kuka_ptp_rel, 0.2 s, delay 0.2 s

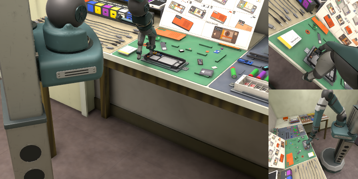R joints -38 39 128 -13 0, 396 278 37, -14 -11 -98, 78 60 -18, 51, tips 15 2 124, 15 93 126, 7 43 74. Torso joints 694. Base. Camera -99 -1131 767, 26 82 -51, 95 -30 0

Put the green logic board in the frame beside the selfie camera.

PTP_REL {A1 -1.34, A2 2.18, A3 -5.53, A4 0.74, A5 -2.59}
GRIP(29.6)
SET_thumb({thumb_x 0.2, thumb_y 3.6, thumb_z -5.7})
SET_index({index_x 0.4, index_y -2.7, index_z -2.2})
